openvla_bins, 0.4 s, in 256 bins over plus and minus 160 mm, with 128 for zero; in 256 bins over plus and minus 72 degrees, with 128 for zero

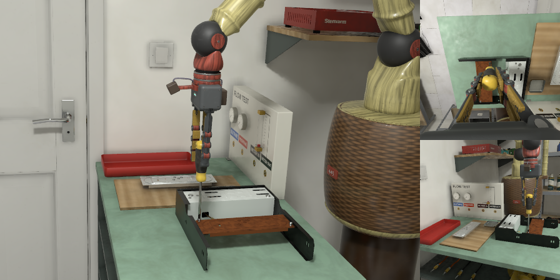R -18 38 1284, -6 96 28, -28 -28 92, 31. Camera 620, 5 -96 -27

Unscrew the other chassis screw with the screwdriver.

129 119 125 126 170 140 42
